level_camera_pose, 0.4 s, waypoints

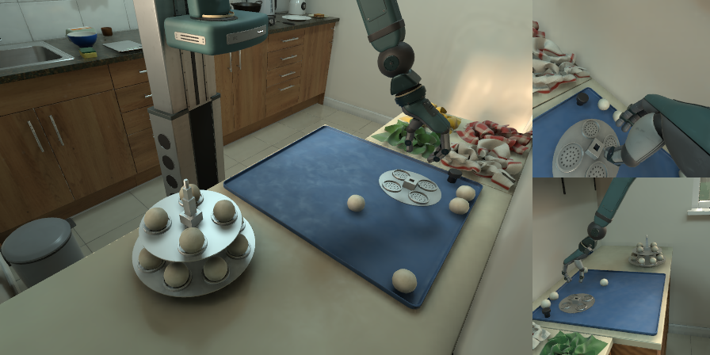R 401 375 646, 6 100 7, 76 1 -66, 39, tips 15 20 124, 21 73 125, 4 74 125. Base. Camera 494, 2 59 81, 100 -3 0
R600594412506600507576501434039t500500500i500500500m500500500 B500500500

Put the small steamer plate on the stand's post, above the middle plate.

R602612412506600507576500435039
